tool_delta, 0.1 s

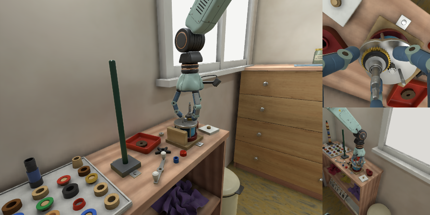R 95 194 560, 0 100 0, -69 0 -72, 49, tips 0 -33 147, 28 16 146, -28 17 146. Base. Camera 289, -1 28 96, 100 5 0

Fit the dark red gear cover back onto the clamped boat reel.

R500499474500500500501t500500500i500500500m500501500 B500500500
